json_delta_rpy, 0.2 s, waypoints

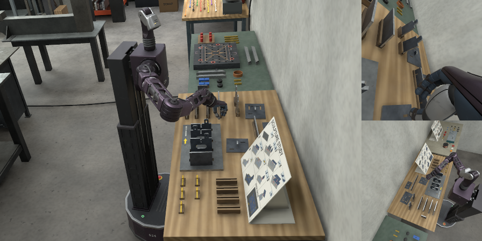R 433 -83 170, 23 -5 -97, 50 86 7, 22, tips 12 22 104, 20 56 105, 6 56 105, -8 33 55, -18 32 50. Base. Camera 691 -1696 1246, -24 80 -56, 97 24 -7

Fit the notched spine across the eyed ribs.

{"arm": {"position": {"x": 52.0, "y": 21.2, "z": -0.2}, "rotation": {"roll": -2.1, "pitch": -2.2, "yaw": -13.5}, "thumb": {"thumb_x": 0.3, "thumb_y": -0.3, "thumb_z": -0.1}, "index": {"index_x": 0.3, "index_y": 0.3, "index_z": 0.5}, "middle": {"middle_x": 0.0, "middle_y": -0.1, "middle_z": 0.0}, "ring": {"ring_x": 0.0, "ring_y": 0.0, "ring_z": 0.1}, "little": {"little_x": 0.2, "little_y": -0.2, "little_z": -0.4}}, "base": {"forward": -0.1, "left": -0.3, "turn_left": 0.0}}
